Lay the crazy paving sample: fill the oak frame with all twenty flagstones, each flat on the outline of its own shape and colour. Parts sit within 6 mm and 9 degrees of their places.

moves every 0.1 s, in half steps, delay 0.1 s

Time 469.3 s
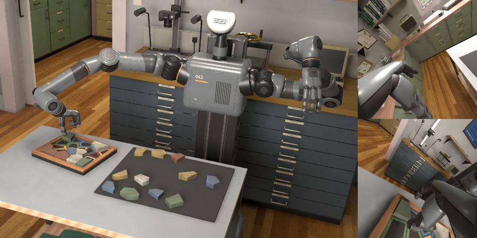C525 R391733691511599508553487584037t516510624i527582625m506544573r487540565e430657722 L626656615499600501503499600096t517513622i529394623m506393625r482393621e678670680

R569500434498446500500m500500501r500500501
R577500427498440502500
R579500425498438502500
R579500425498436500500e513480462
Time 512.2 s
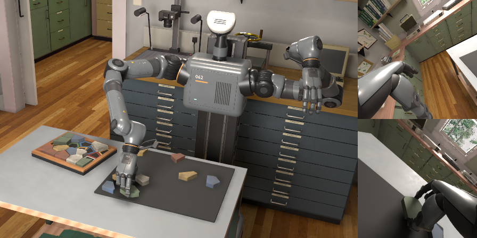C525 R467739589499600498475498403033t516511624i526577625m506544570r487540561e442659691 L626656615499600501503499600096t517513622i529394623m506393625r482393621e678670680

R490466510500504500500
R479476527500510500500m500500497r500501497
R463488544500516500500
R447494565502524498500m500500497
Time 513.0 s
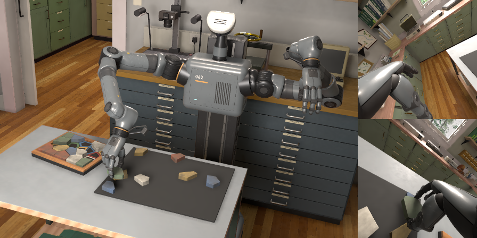C525 R449733611499600498449498414034t516511623i526577625m506545564r487542557e434651709 L626656615499600501503499600096t517513622i529394623m506393625r482393621e678670680

R421498597502536500500
R421498597502536500500
R423500597502536500500
R423500597502536500500
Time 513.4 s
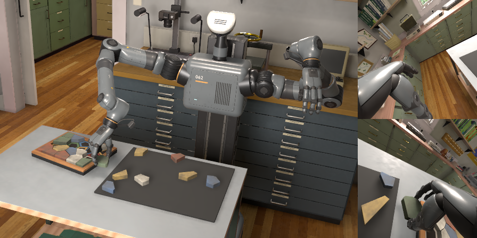C525 R434733630499600499430498428034t516511623i526577625m506545564r487542557e431648727 L626656615499600501503499600096t517513622i529394623m506393625r482393621e678670680

R423498596502536500500
R423498596500536500500
R421498597500536500500
R423500596502536500500
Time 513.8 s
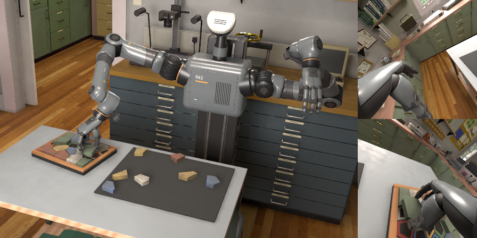C525 R415733654499600499412499453034t516511623i526577625m506545564r487542557e433646745 L626656615499600501503499600096t517513622i529394623m506393625r482393621e678670680

R428500590502534500500
R436500580502528500500
R449500564500522500500
R463504544500518500500
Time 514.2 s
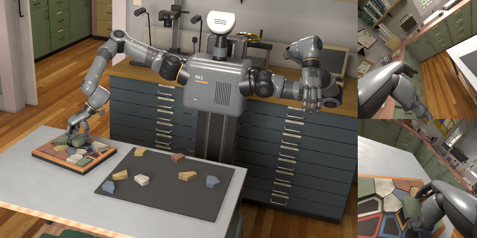C525 R401733673499600499403499475034t516511623i526577625m506545564r487542557e437644757 L626656615499600501503499600096t517513622i529394623m506393625r482393621e678670680

R476508528502512500500
R490510512
R497508504
R500504500
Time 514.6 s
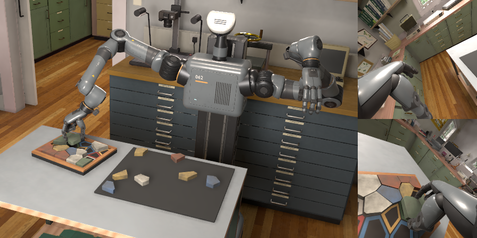C525 R396735678499600500402499482034t516511623i526577625m506545564r487542557e438644759 L626656615499600501503499600096t517513622i529394623m506393625r482393621e678670680

hold
hold
R498500500498504502500
R494500499498506502500
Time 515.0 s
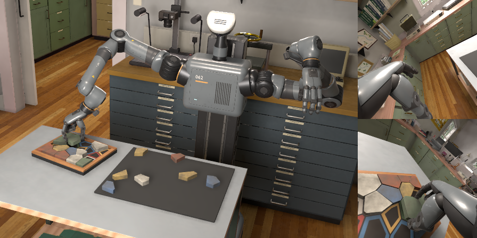C525 R396736678499600500402499482034t516511623i526577625m506545564r487542557e438644759 L626656615499600501503499600096t517513622i529394623m506393625r482393621e678670680

R496502499
R498504500
R500506500
R502510500
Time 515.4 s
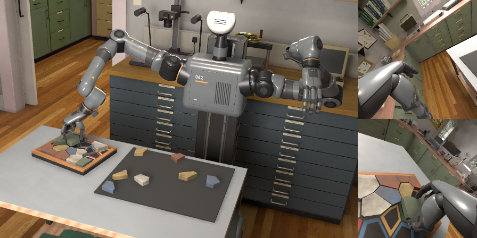C525 R395737678498600499401498485034t516511623i526577625m506545564r487542557e438644758 L626656615499600501503499600096t517513622i529394623m506393625r482393621e678670680

R502512500
R500510500
R500510500
R500510500
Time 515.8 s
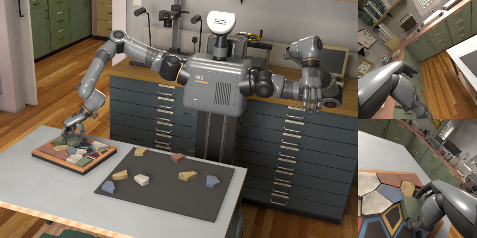C525 R395739678499600499401498485034t516511623i526577625m506545564r487542557e437644757 L626656615499600501503499600096t517513622i529394623m506393625r482393621e678670680

R498510500
R498510502
R500508502t502508500r500501500
R500504500
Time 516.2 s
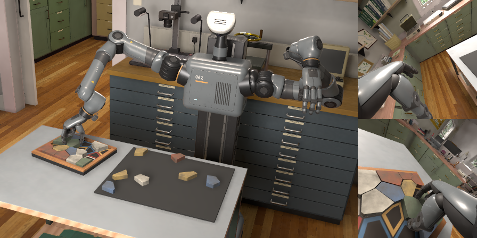C525 R395742678498600499401498485034t516511623i526577625m506545564r487542557e436645756 L626656615499600501503499600096t517513622i529394623m506393625r482393621e678670680

R500502500
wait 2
Rt501504500i500496500
Rt499500500i500500501
Rt500499500i500501500
R500500500t500498500i500501500
R500492500t500498500i500502499
R500484500t500497500i500503500
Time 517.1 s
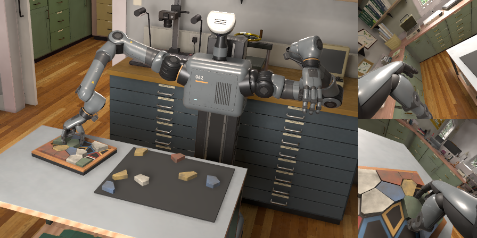C525 R395742678498600499401498485036t516509624i526579625m506545564r486543557e436645756 L626656615499600501503499600096t517513622i529394623m506393625r482393621e678670680

R500474500t500494500i501508500m500499504r500499504
R502468500t501496500m500500506r500499505
R505466497t500499500m500500506r500499505
R512470488500496500500t500501500m500500506r500499505
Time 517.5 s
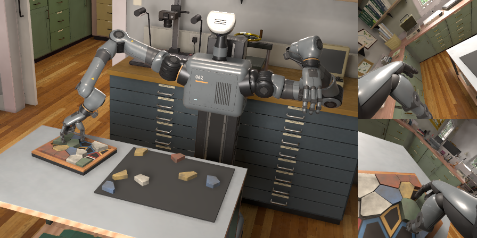C525 R395737678498600499401498485044t517504624i527586625m506544567r487542560e438644758 L626656615499600501503499600096t517513622i529394623m506393625r482393621e678670680

R531480475500494500500m500499505r500499504
R552490463500492500500r500499504
R573498447500486500500m500500502
R588500433500482500500
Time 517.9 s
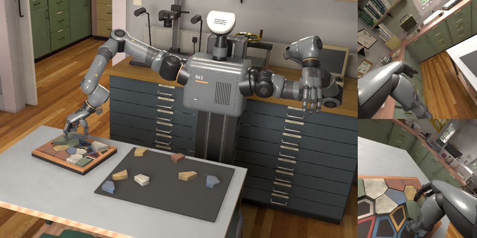C525 R400733674498600499402498482044t517505624i527587625m506544573r487541565e438644758 L626656615499600501503499600096t517513622i529394623m506393625r482393621e678670680

R597502427500482500500
R600500423500482500500e480506431
R602500423500482498500
R602500423500482500500
